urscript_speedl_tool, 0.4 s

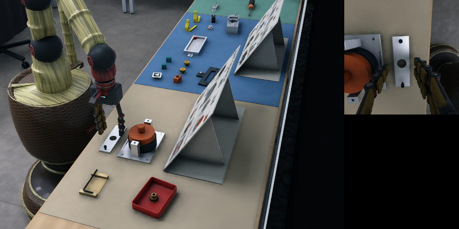R -226 880 1098, 0 100 0, -95 0 31, 58. Base. Camera 933, -1 60 80, 100 2 0

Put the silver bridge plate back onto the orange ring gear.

speedl(in_tool([-0.001, 0.002, 0.019, 0.01, 0.00, 0.00]), a=5)
rq_move(142)
set_base([0.000, 0.000, 0.000])
